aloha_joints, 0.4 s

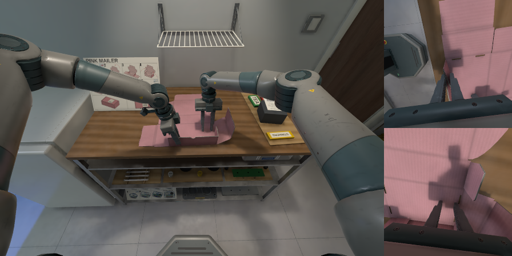R joints 88 12 -108 61 -73 82 -137, 675 -81 17, -24 -1 -97, 5 -100 0, 36. L joints 102 26 -122 106 -84 50 -12, 571 67 48, 2 -20 -98, 100 6 0, 14. Torso joints 681. Base. Head 0 47. Camera 133 1 605, 68 0 -73, 0 -100 0
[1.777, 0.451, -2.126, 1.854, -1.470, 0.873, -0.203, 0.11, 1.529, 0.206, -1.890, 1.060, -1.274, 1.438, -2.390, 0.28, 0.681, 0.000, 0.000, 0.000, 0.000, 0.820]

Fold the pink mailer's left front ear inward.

[1.773, 0.453, -2.121, 1.849, -1.465, 0.870, -0.217, 0.28, 1.516, 0.203, -1.894, 1.052, -1.277, 1.429, -2.395, 0.28, 0.680, 0.000, 0.000, 0.000, 0.001, 0.820]
